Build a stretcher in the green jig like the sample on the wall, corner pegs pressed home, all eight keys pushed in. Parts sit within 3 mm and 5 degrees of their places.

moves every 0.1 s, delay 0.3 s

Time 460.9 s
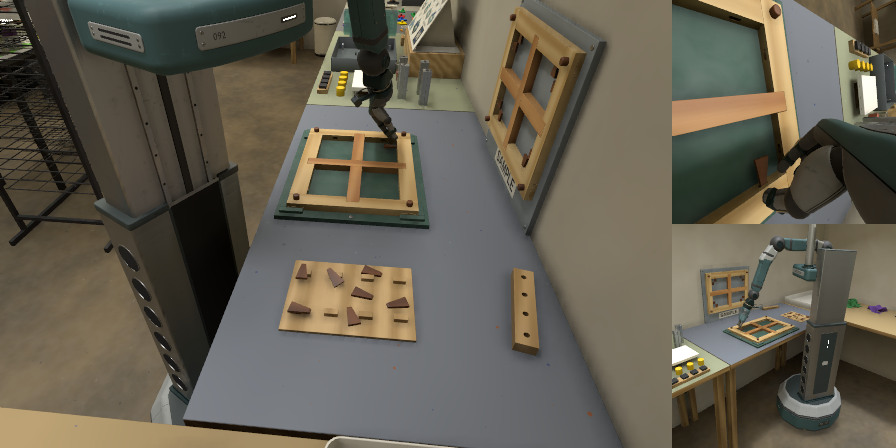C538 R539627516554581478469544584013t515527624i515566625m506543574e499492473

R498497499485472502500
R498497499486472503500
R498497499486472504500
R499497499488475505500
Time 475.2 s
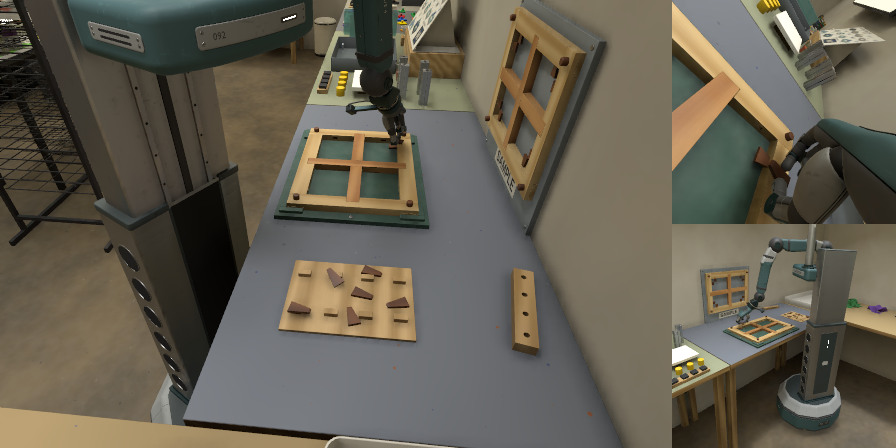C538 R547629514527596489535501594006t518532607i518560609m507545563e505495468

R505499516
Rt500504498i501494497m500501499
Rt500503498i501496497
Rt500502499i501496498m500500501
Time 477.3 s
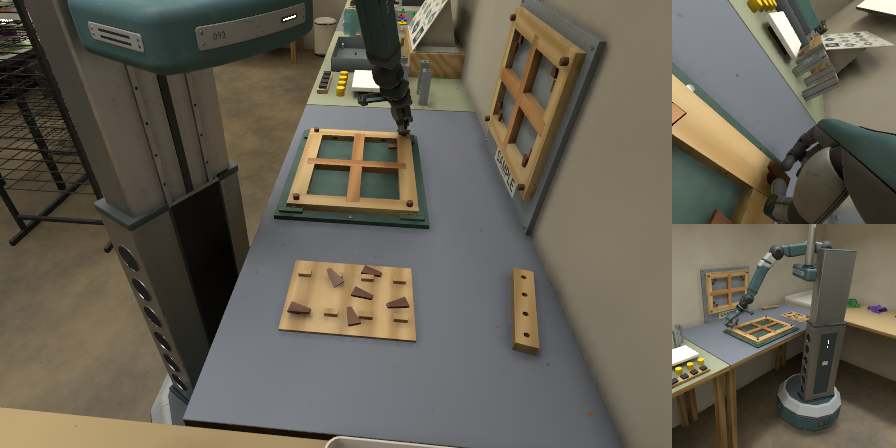C538 R552631528527596491533500595008t518529607i518562608m507544566e503504470

R500499499m500500505
R500494499
R499488499
R499485499
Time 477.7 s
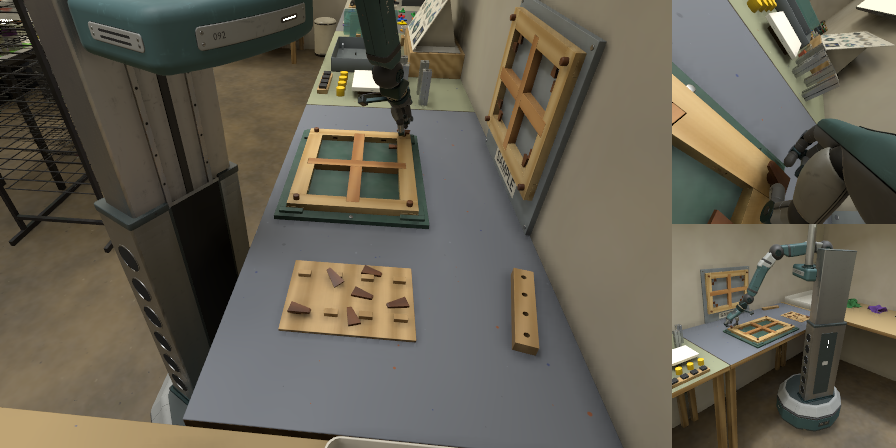C538 R552631528527596491533500595015t517525607i517568608m507544572e503504470

R500486500
R500491500
hold
hold
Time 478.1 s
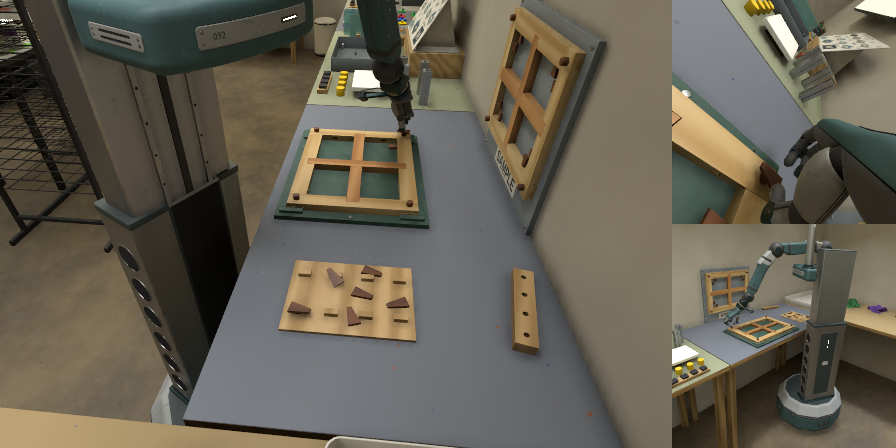C538 R552626528527596491533500595015t517525607i517568608m507544574e503498470

hold
Rt500500501i499501502
Rt501494509i498509511
Rt502481517i498523517
Rt502470516i499530514
Rt499470508i501524506
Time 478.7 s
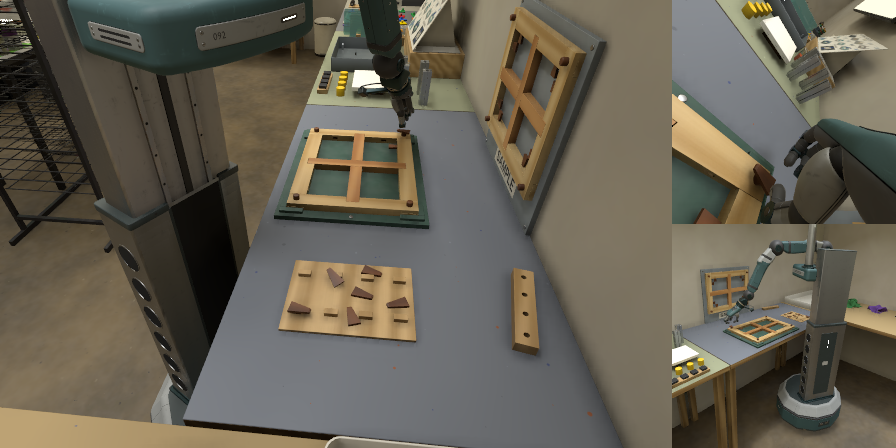C538 R552625528527596491533500595015t517525607i517568608m507544574e503497470

Rt497480500i501515499
hold
Rt498496499
hold
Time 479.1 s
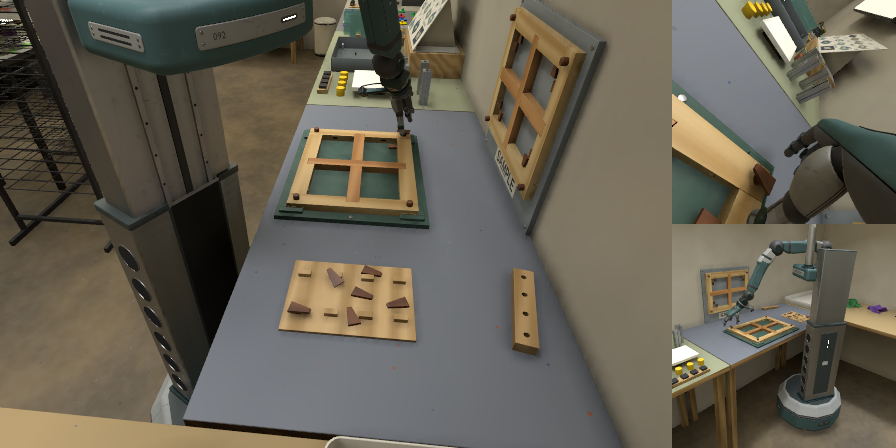C538 R552625528527596491533500595063t518494625i515601625m507544574e503497470

hold
R499504500500502502500t500512502i500494502
R497508500501503503500t500516501i500489501
R497510500501502502500t500515501i500488501
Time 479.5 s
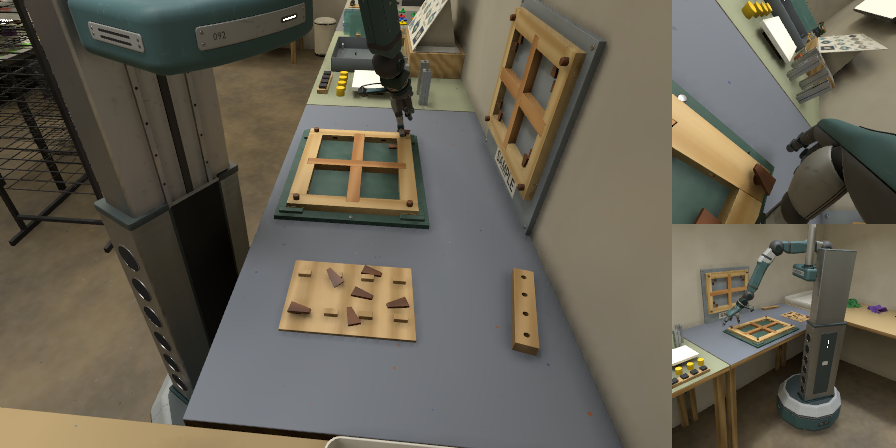C538 R552625528527596491533500595072t515488623i516605624m507544574e503497470

R498508500500501501500t500510500i500489500
R499504500t500512500i500489500
R500502500t500513500i500488500
Rt500512500i500488500
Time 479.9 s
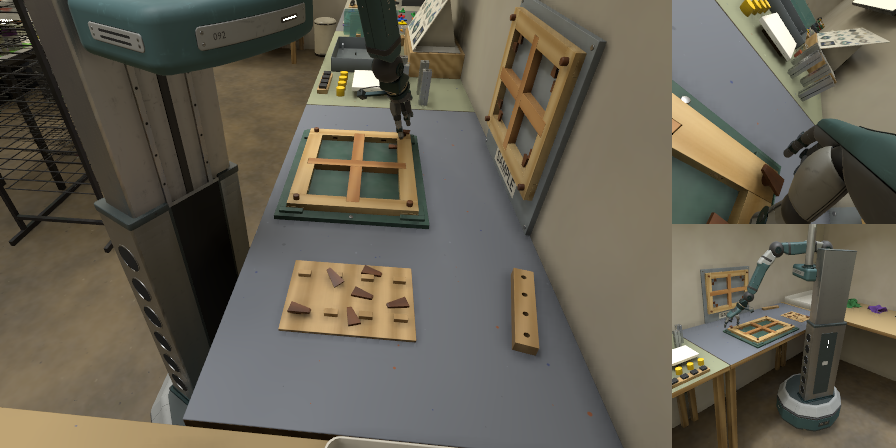C538 R551628528524597491536500593049t516504625i516592625m507544574e503501470

Rt500510500i500489500
Rt500509500i500488500
Rt500508500i500490500
Rt500502499i500496499
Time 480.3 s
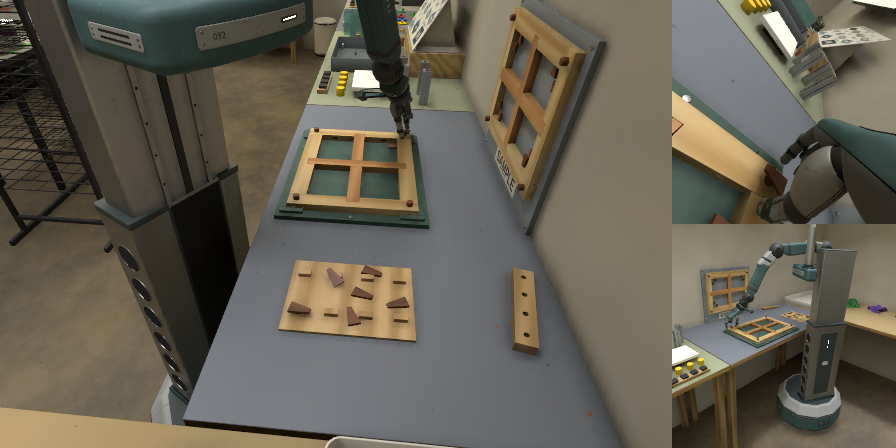C538 R551629528524597491536500593028t516518625i516578626m507544574e503501470

Rt500502500i500497500
hold
Rt500503500i500497500
Rt500505500i500495500
Rt500505500i500495500
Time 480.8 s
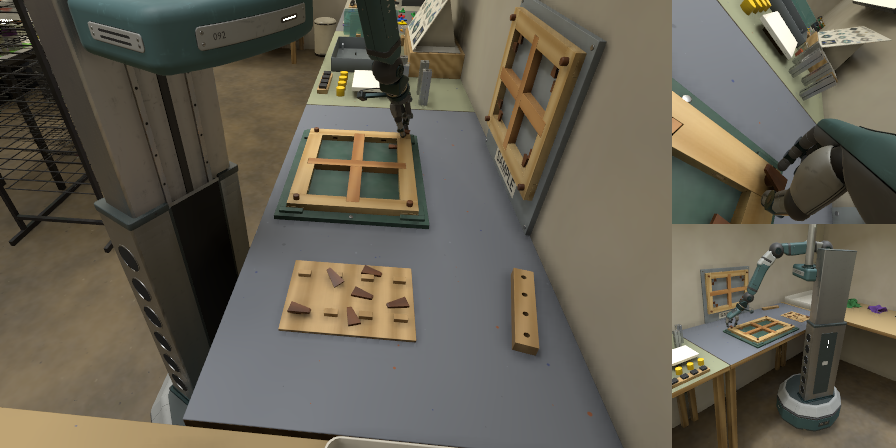C538 R551629528524597491536500593017t515524625i516569625m507544574e503501470

Rt500505500i500496500
Rt500505500i500495500
Rt500505500i500495500
Rt499505500i500495500
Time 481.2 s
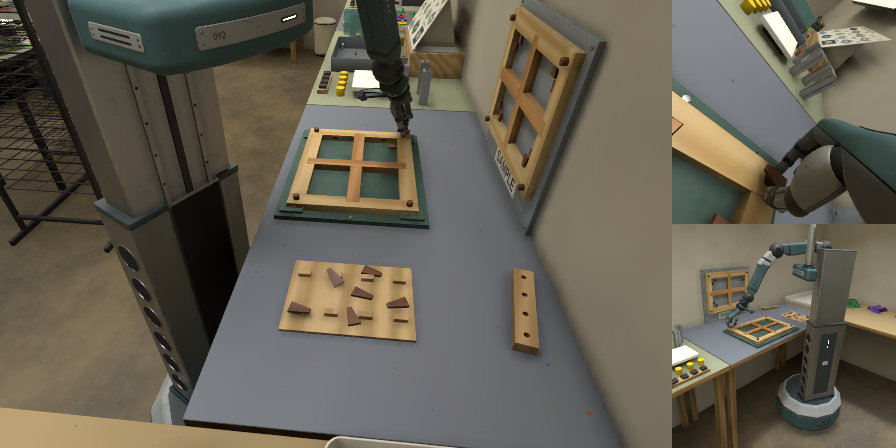C538 R551629528524597491536500593010t516529625i516564626m507544574e503501470

Rt500501499i500499499
Ri500499499m500500499
hold
hold
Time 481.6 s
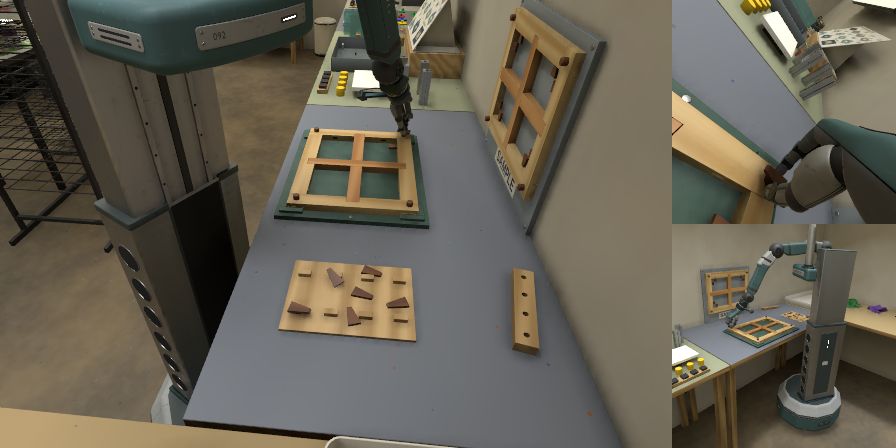C538 R551629528524597491536500593005t515532625i515561626m507544574e503501470

hold
R499495500
R499490500m500500499
R495489499
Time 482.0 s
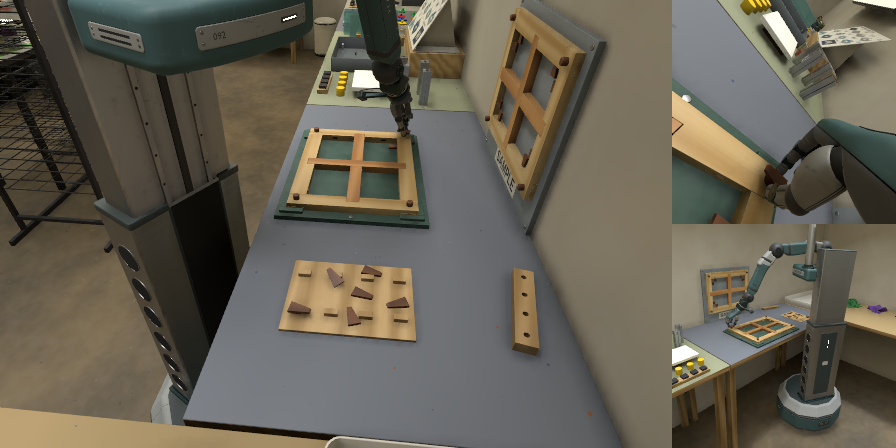C538 R551629528524597491536500593006t515531624i515561625m507544573e503501470

R488491497500499500500
R472497494500497500500
R457502491500495501500
R447505489500494501500
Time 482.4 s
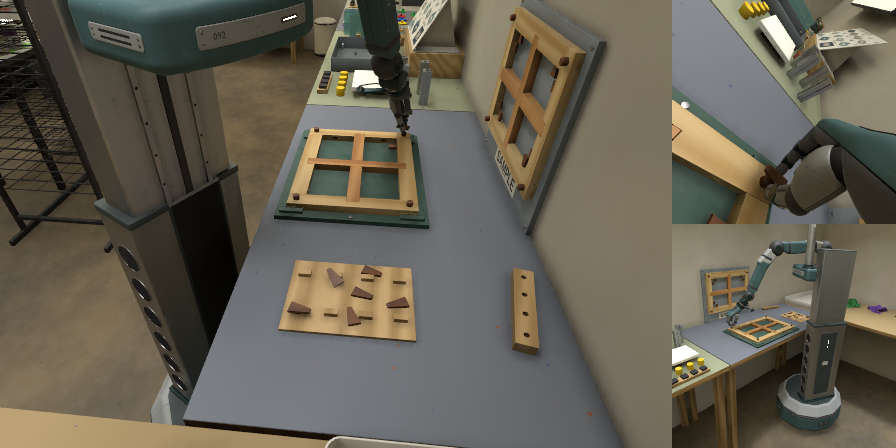C538 R548625528524597491535500594006t515532624i515561625m507544572e502496471

R443506488500493501500
R441506488500492501500
R441506488500491501500
R441506488500491501500
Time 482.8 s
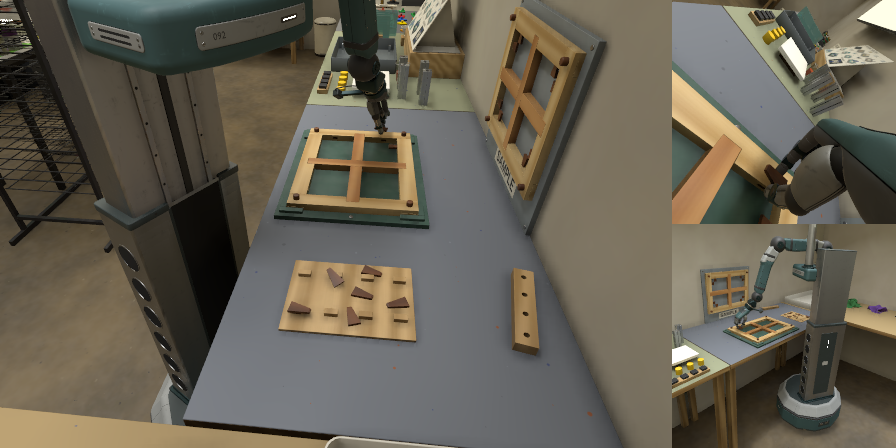C538 R528627524524597493527500596006t515532624i515561625m507544572e496491475

R444507489500491501500
R457510491500493501500
R471513494500496501500
R485512498500498501500
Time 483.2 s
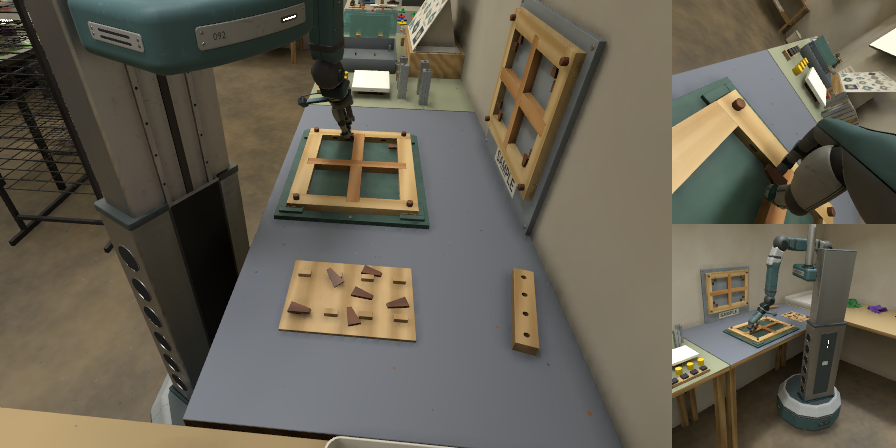C538 R506629520524597496516500599006t515532624i515561625m507544572e488490480

R494509500
R498505500
hold
hold
